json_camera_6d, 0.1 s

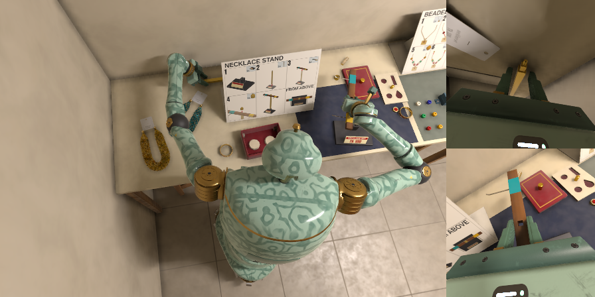R 550 -213 1278, 14 -47 87, 98 19 -5, 26. L -88 -335 1466, 56 20 81, -16 -93 34, 33. Base. Camera 2109, 0 -33 -94
{"right": {"position": [0.550, -0.213, 1.278], "rotation": [0.141, -0.863, -0.486, 0.980, 0.189, -0.053], "gripper": 0.026}, "left": {"position": [-0.088, -0.335, 1.466], "rotation": [-0.814, 0.315, 0.488, -0.157, -0.928, 0.337], "gripper": 0.033}, "base": [0.000, 0.000, 0.000]}

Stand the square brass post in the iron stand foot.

{"right": {"position": [0.550, -0.213, 1.277], "rotation": [0.140, -0.862, -0.487, 0.980, 0.189, -0.053], "gripper": 0.000}, "left": {"position": [-0.062, -0.340, 1.468], "rotation": [-0.814, 0.315, 0.488, -0.158, -0.928, 0.337], "gripper": 0.033}, "base": [0.000, 0.000, 0.000]}
